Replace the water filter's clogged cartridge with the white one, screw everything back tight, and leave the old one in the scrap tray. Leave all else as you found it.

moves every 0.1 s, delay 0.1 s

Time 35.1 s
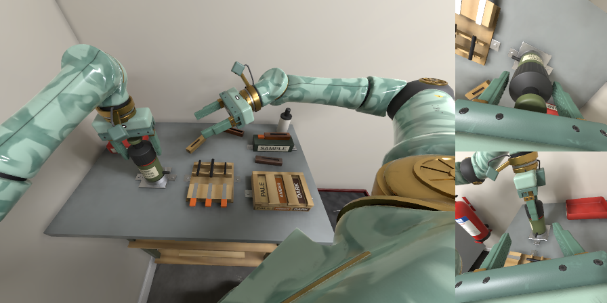C547 R484566335410532469467500595073e600543324 L445583325500600500400500491073e420548259 E463547

L500500499500552500500e501501501
L500499500500548500500e500499500
L500499500500540500500
L501499500500527500500
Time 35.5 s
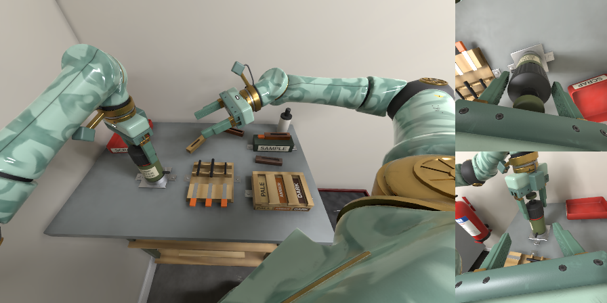C547 R484566335410532469467500595073e600543324 L445583325500600499420501560073e421549259 E463547

L501500499501512500500
L500500499
hold
L500499500500500500460
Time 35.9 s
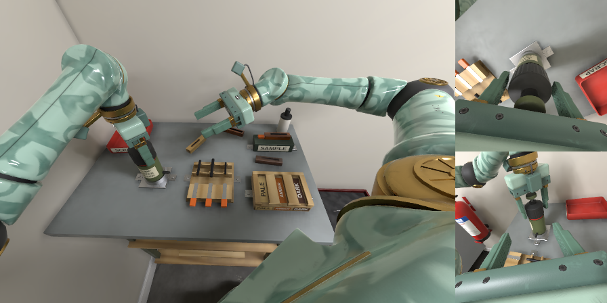C547 R484566335410532469467500595073e600543325 L445583325500600500432500573073e422551259 E463547

L500499500500500500460
L500499499500499500460
L497499500500499501490
L498499500500492501490
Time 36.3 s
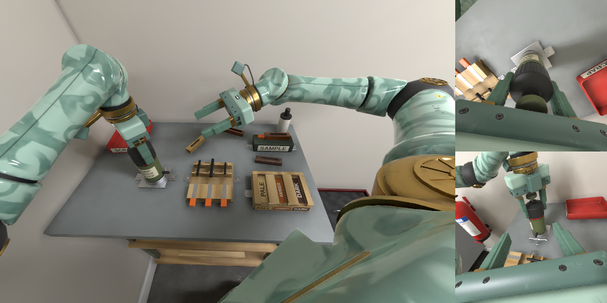C547 R484566335410532469467500595073e600543324 L446583325501600500432501573059e422551259 E463547

L498499500500479501490
L498499500500465501500
L498499499499454501500
L498499499499447500500
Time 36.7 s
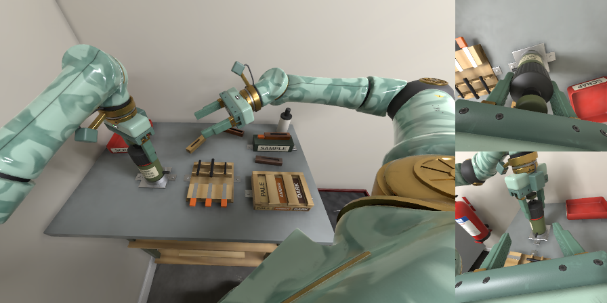C547 R484566335410532469467500595073e600543324 L445583325501600500410500543059e421549259 E463547

L499500499499445500500
L499500499499445500500
L500500499499444500500
L500500498499445500500
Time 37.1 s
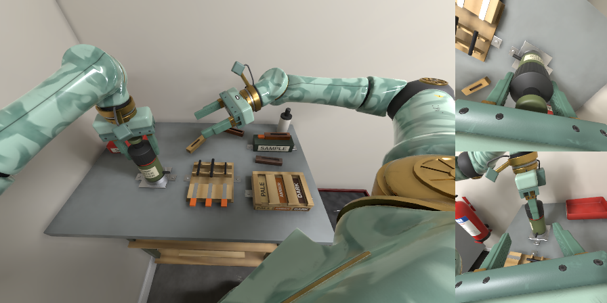C547 R484566335410532469467500595073e600543325 L445583325500600501407500463059e418543259 E463547

L501500498499446499500
L501500499499446499500
L501500499499445499500
L502500499499445499500
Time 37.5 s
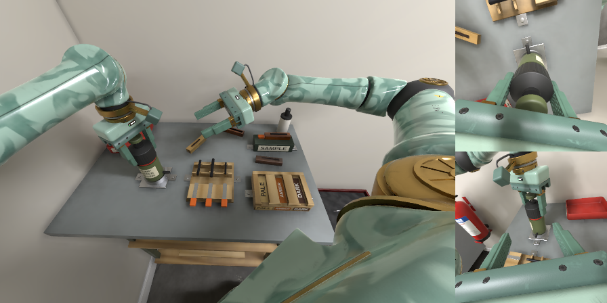C547 R484566335410532469467500595073e600543325 L445583325500600501455501411059e417537258 E463547

L502500499499446499500
L502501499499446499500
L502501500499446499500
L502501500499445499500
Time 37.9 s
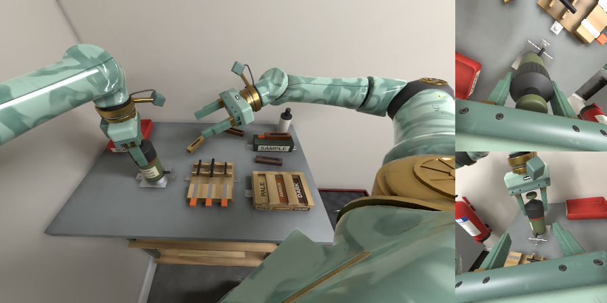C547 R484566335410532469467500595073e600543325 L445583325499600501544501410059e416531258 E463547

L502501500499445499500
L502501500499446499500
L502501501499445499500
L501501501499445499500
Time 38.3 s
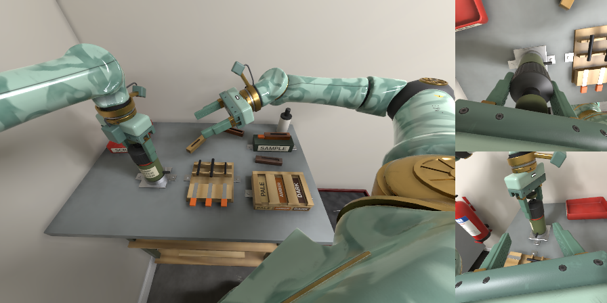C547 R484566335410532469467500595073e600543325 L445582325499600501596501472059e417525257 E463547

L501501501499445499500
L501502501499446499500
L500502501499446500500
L500502501499445500500
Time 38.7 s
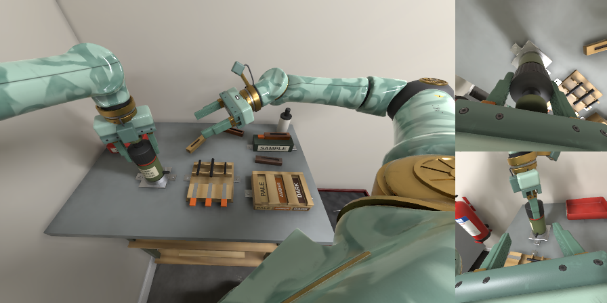C547 R484566335410532469467500595073e600543325 L445582325499600500586500552059e419519257 E463547

L499501500499445500500e503494499
L499501500499450500500e500501500
L499500500500459500500
L499500499500473501500
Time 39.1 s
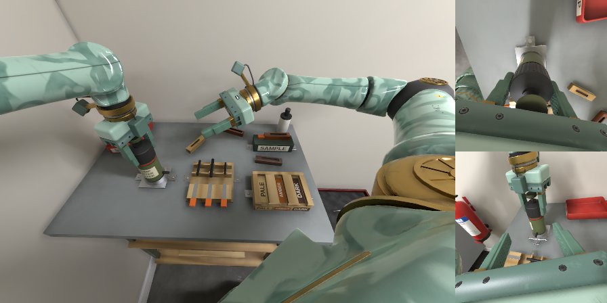C547 R484566335410532469467500595073e600543325 L445582325500600500526500597059e421516257 E463547

L499500499500488501500
hold
hold
L499489499
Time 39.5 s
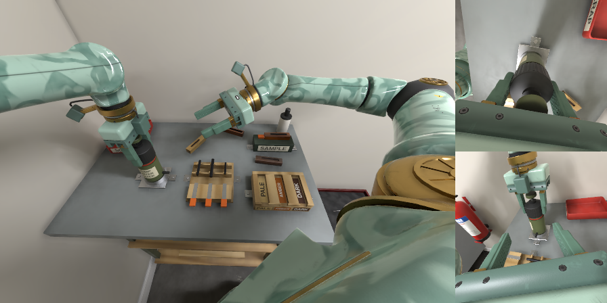C547 R484566335410532469467500595073e600543324 L445582325500600500508500600059e422515257 E463547

L499479498e498496498
L502474494500503500500e496493496
L505477488500505500500
L509487481500509500500
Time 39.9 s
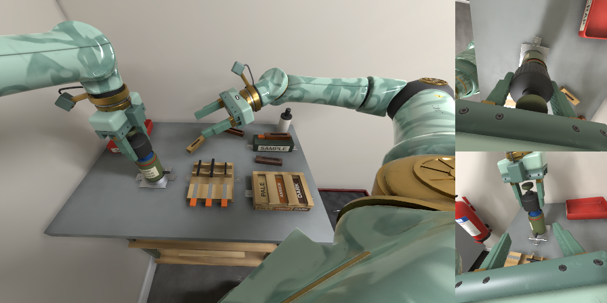C547 R484566335410532469467500595073e600544325 L446574323500600500511500599059e421513256 E463547

L512499474499514500500
L514507468499517500500
L516511465500518499500
L516512467500517499500
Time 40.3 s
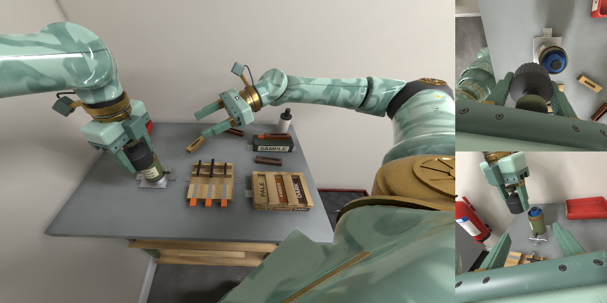C547 R484567335410532469467500595073e600543325 L451575312499600500531500595059e415509251 E463547

L514515470499515500500
L510525478499511500500
L507536486500506499500
L503543493
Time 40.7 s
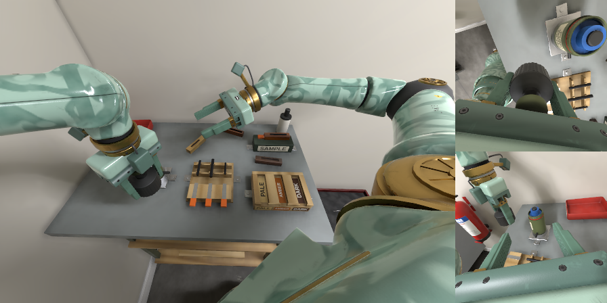C547 R484567335410532469467500595073e600543325 L456584301500600500549500587059e409511248 E463547

L501545497500501500500
L501540499
L501533500
L500525499
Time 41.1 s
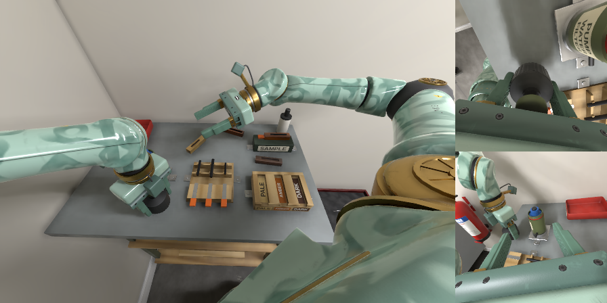C547 R484567335410532469467500595073e600543325 L457603300500600500550501586059e409522251 E463547

L500517499
L500508500
hold
hold
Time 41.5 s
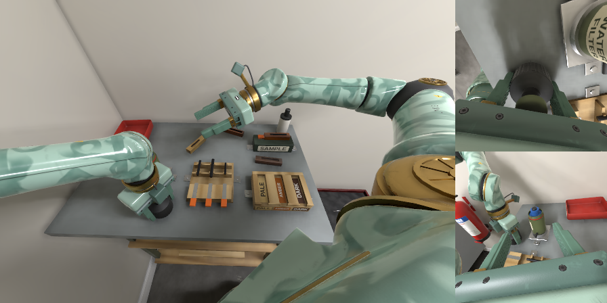C547 R484567335410532469467500595073e600543325 L457609300500600500550500586059e409528252 E463547

hold
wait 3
L500500500500500500520
hold
hold
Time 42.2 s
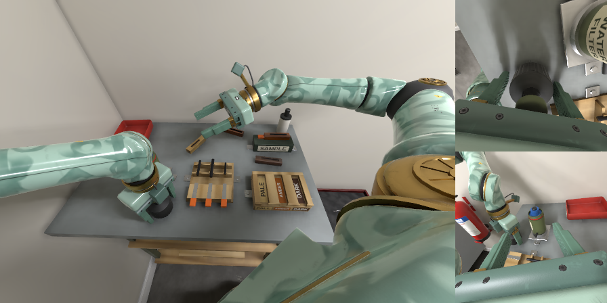C547 R484567335410532469467500595073e600543325 L457609300500600500550500586079e409528252 E463547

hold
L500494499
L500482499
L500469500
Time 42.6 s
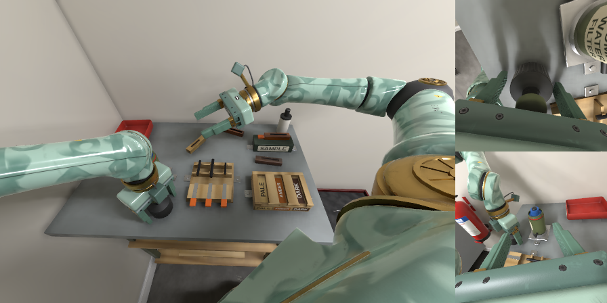C547 R484567335410532469467500595073e600543325 L457608300500600500550500586079e409527252 E463547

L500460500
L499456501500499500495
L498453504500496500500
L497453507500493500493
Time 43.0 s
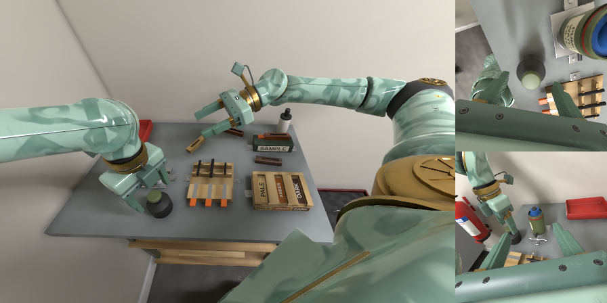C547 R484567335410532469467500595073e600543325 L456590300500600500549500587074e408517249 E463547

L496456509499492500500
L493461515499491500492
L489471523500489501500
L486480530500488501492
